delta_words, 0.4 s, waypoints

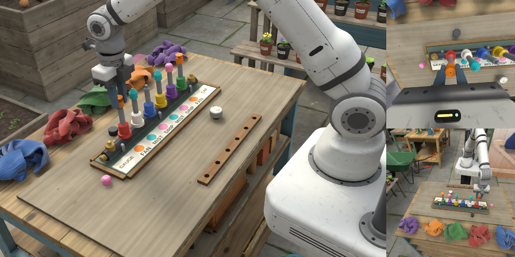R -224 576 892, -1 100 0, 53 1 85, 23. Base. Camera 752, -2 61 80, 100 4 0

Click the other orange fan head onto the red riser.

R down 20 tipaway 0 close 23 B500500500
